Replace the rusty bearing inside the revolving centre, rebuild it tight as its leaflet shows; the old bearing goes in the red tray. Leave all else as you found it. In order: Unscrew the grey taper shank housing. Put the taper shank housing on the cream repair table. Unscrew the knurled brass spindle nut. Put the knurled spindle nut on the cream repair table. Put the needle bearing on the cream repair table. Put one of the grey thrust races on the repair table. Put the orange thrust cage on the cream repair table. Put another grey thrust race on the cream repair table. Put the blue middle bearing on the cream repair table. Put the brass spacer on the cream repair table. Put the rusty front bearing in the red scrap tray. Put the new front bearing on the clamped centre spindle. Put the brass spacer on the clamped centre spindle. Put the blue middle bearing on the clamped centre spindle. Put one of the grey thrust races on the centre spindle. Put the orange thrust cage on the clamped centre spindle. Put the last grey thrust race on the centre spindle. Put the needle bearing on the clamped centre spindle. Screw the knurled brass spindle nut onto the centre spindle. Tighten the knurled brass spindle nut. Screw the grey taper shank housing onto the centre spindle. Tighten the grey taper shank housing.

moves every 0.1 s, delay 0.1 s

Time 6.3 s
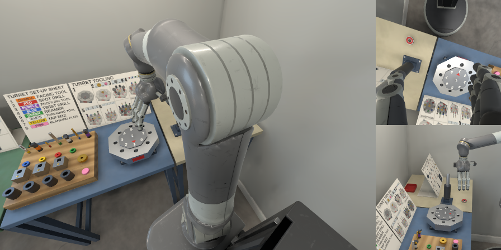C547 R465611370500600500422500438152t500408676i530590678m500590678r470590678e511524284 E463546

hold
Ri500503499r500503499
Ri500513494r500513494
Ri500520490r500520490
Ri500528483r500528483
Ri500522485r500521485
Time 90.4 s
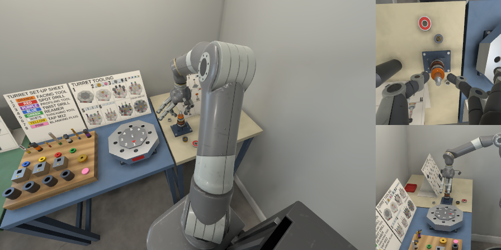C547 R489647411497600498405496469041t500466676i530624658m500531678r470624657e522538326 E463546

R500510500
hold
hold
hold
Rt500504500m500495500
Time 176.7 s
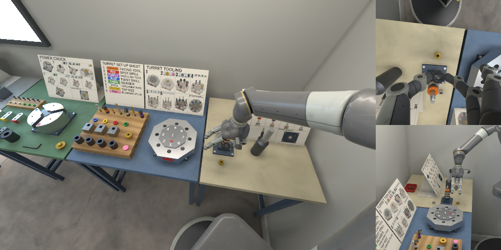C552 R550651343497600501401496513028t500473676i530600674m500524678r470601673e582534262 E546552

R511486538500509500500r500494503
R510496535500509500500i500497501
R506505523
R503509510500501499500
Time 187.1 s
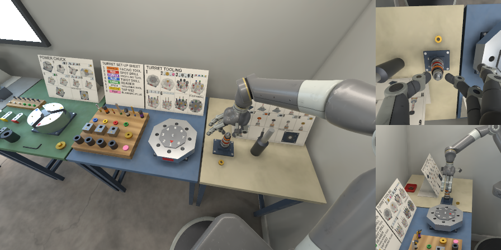C552 R553654356497600501403497523036t500469676i530602672m500528678r470602673e584540272 E546552

R493535473500494499500t500498500i500516489r500515489
R492541470500493499500i500510492r500511491
R491542469500494499500i500505495r500508493
R491543471499494499500i500502498
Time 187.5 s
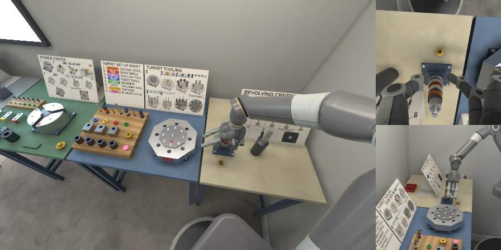C552 R551669344499600500401499514042t500466676i530622660m500532678r470621660e584540272 E546552

R492541474499493499500i500505496e502510513
R496533482500496499500i500505496e502510512
R498522491r500501499
R499510497
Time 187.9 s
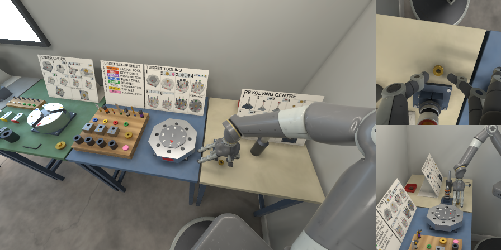C552 R548685335500600500400500507042t500466676i530624658m500532678r470624657e584544277 E546552

Ri500501499
hold
hold
R501505499t500504500m500494500
R501509499
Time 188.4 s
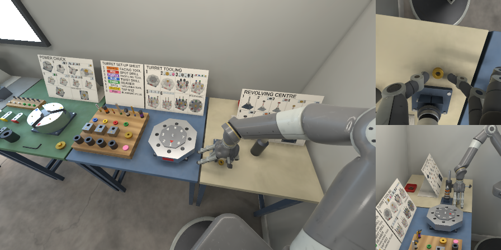C552 R548687334500600500400500507041t500467676i530623658m500531678r470625657e584545278 E546552

R500509499t500504500m500494500
R500506500t500504501m500494500
Rt500504501m500494500
Rt500505500
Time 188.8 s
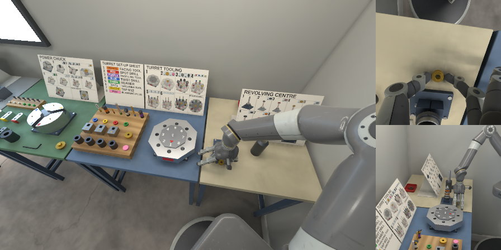C552 R548690334500600500400500507031t500471676i530623658m500525678r470625657e584546280 E546552

Rt500506500m500494500
Rt500501499m500498499
Rt500504499i500500499m500493498r500498502
Rt500508497i500497503m500488495r500494505
Rt500510496i500493506m500484494r500493506
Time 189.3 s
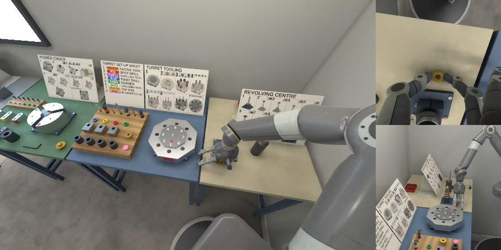C552 R548690334500600500400500507025t500473676i530621660m500522678r470624658e584546280 E546552

Rt500510497i500492506r500492506
R500500500i500491506r500492506
R500499500i500493505r500492506
Ri500492505r500492505
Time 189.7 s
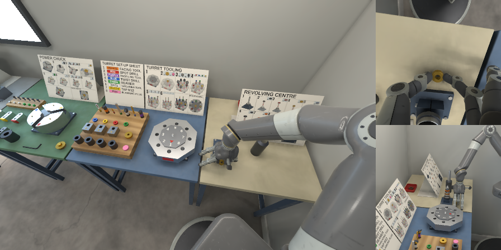C552 R548690334501600500400501507023t500474676i530613667m500521678r470615664e584546280 E546552

R500498500i500492505r500492505
R500491500m500486495r500492505
R500482500i500494503r500492505
R500469500i500495502r500492504
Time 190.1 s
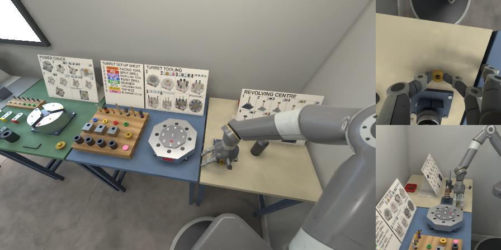C552 R548688334500600500400500507023t500474676i530604672m500521678r470606671e584545279 E546552

R501458501i500496502r500493504
R502451504i500495502r500494503
R502449507
R503450513499502500500
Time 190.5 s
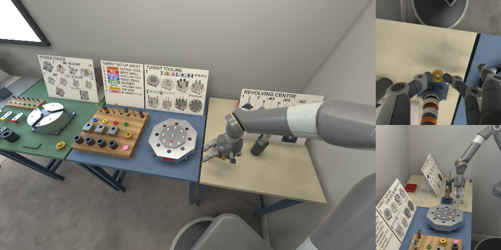C552 R549668335500600500400500507023t500474676i530597675m500521678r470596676e582536265 E546552

R505452519499504500500
R508461528500507500500
R510471535500509500500
R510482538499509500500
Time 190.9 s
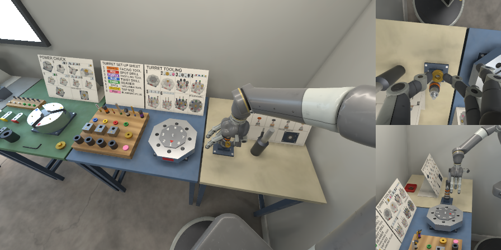C552 R551649345500600500401500515023t500474676i530596676m500521678r470595676e580535264 E546552

R509492535500508500500
R506503523500505500500
R503508510
R501506503501500500500
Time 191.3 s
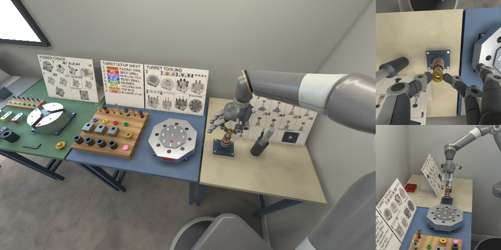C552 R554647357500600499403500524023t500474676i530596676m500521678r470595676e582539271 E546552

R501502500
hold
hold
R499501500
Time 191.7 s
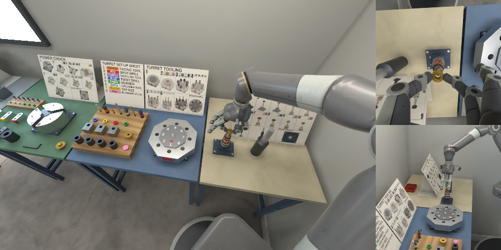C552 R554649358500600500403500524023t500474676i530596676m500521678r470595676e582540272 E546552

R499503500
R499505500
R500505500
R500505500
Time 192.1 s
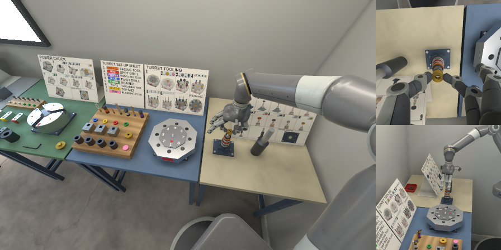C552 R554650358500600500403500524023t500474676i530596676m500521678r470595676e582540272 E546552

R500504500
hold
hold
R500501500500522500500t500510497i500499501m500484495
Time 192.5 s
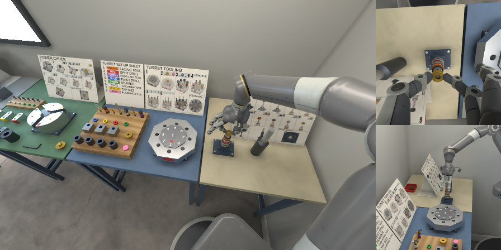C552 R554652358500600500403500524023t500474676i530596676m500521678r470595676e583541273 E546552

R500501500500544500500t500511496m500483494e492496500
R500500500500551500500
R501501500500552500500i500499500
R501500500500552500500
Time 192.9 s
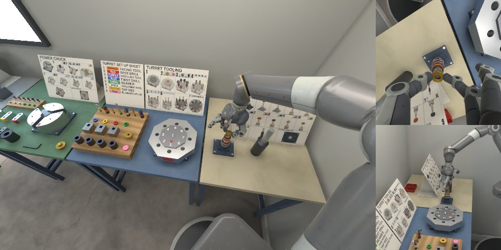C552 R554652358500600500428500569023t500474675i530595676m500521678r470595676e579539273 E546552

R501500500500551500500
R501500500500551500500
R501500499501552500500
R500500499501552500500
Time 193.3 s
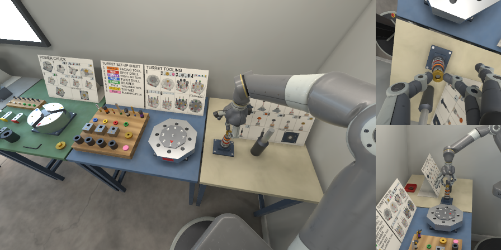C552 R554652358500600499499501600023t500475675i530594676m500521678r470595676e573538273 E546552

R500500499500551500500
R500501499500551500500
R500500499500551500500e492498499
R500500499500551500500
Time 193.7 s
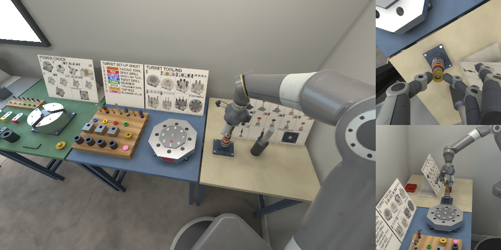C552 R554652358500600500570500571023t500475675i530594676m500521678r470595676e568536272 E546552

R500501499500551500500
R499500499500551500500
R499500499500551500500
R499501499500552500500
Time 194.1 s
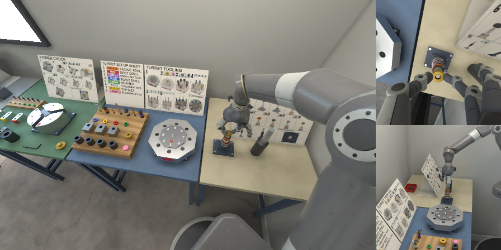C552 R554652358500600500600500500023t500475675i530594676m500521678r470595676e564535272 E546552

R499500499500552500500t500510497m500482493
R499500499500551500500
R498501499500551500500
R498500500500547500500
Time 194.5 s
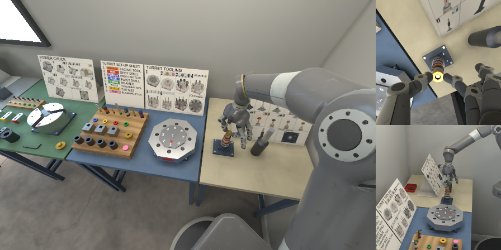C552 R554652358500600500570500429023t500475675i530594676m500521678r470595676e559535272 E546552

R498500500500529500500
R498500500500510500500
R499500500
hold
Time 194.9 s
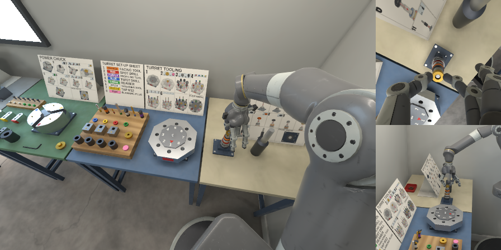C552 R554652358500600500531500405023t500475675i530594676m500521678r470595676e556534272 E546552

Rt500508498m500486495
R499501500t500503499m500495498
Rt500499500m500501500
R498502500t500498500m500502500
R499501500500496500500t500497500m500503500
R500501500500478500500t500496500m500503500
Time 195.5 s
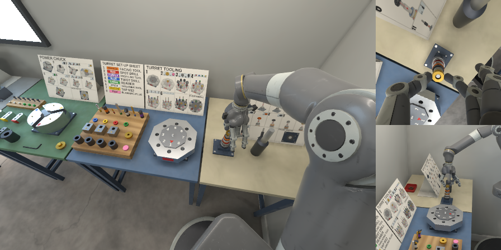C552 R554652358500600500533500406028t500473676i530594676m500524678r470595676e556535272 E546552

R501500500500459500500t500497500e512501500
R501500500500450500500t500499500i500506497m500503500r500505497
R501500500500449500500i500516491r500517491
R500500500500449500500i500517491r500522486
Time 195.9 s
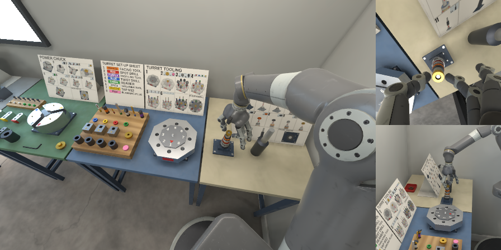C552 R554653358500600500586500449034t500470676i530600673m500527678r470601673e561535272 E546552

R500500501500449500500i500516490r500518488
R500500501500449500500i500513491r500513490
R500500500500449500500i500512491r500509493
R500500500500449500500i500509493
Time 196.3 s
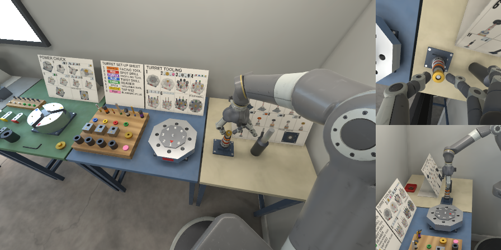C552 R554653358500600500599500515034t500470676i530617663m500528678r470620661e564536272 E546552

R500500500500449501500t500499500
R500500500500450501500i500502498
R500500500500450500500r500501499e514503500
R500500500500449500500
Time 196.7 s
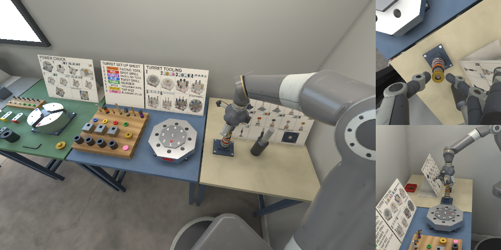C552 R554653358500600500551500586035t500470676i530624657m500528678r470624658e570537273 E546552

R500500500500449500500
R500500500500449500500
R499500499500449500500
R500500499500449500500
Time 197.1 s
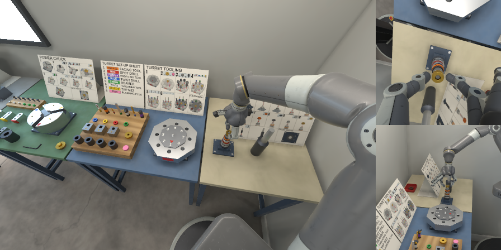C552 R554653358500600500475500597035t500469676i530624657m500528678r470624657e575538273 E546552

R500501500500450500500
R500500500500450500500
R500500500500449500500e516507502
R500500499500449500500
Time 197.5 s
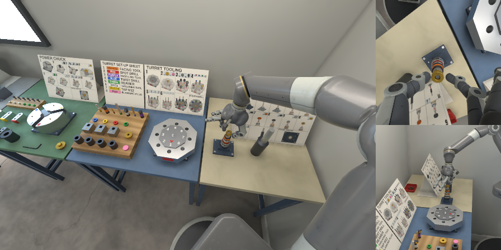C552 R554653358500600500420500559035t500469676i530624657m500528678r470624657e579540273 E546552

R501500500500449500500
R500501499500449500500
R500501499500450500500
R500500500500450500500
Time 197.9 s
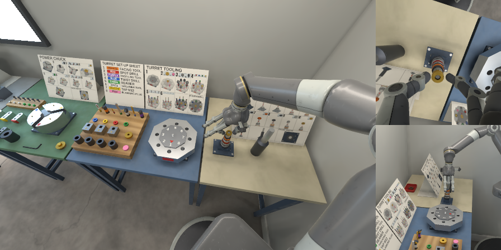C552 R554653358500600500401500485035t500469676i530624657m500528678r470624657e586542274 E546552

R500500500500449500500
R500500500500449499500e514509503
R501501499500449499500e521514504
R500501499500450500500e533525506
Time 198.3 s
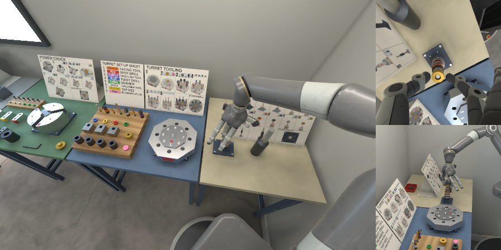C552 R554653358500600500441500419035t500469676i530624657m500528678r470624657e592546275 E546552

R500500500500463500500e530525506
R501500501500484500500
hold
hold
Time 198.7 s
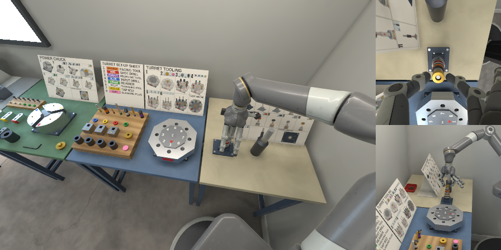C552 R554653358500600500481500402035t500469676i530624657m500528678r470624657e602554277 E546552

Rm500499500
R501500499t500504500m500494500
R500501499
Rt500504500m500494500
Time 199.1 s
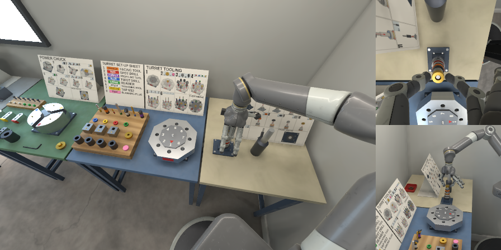C552 R554653358500600500480500402031t500471676i530624657m500525678r470625657e602554277 E546552

Rt500504500m500494499
Rt500505499i500499501m500491497r500499501
Rt500517494i500494505m500473488r500494505
Rt500528487i500493506m500457476r500493506
R501500500500503500500t500532485i500492506m500453472r500492506
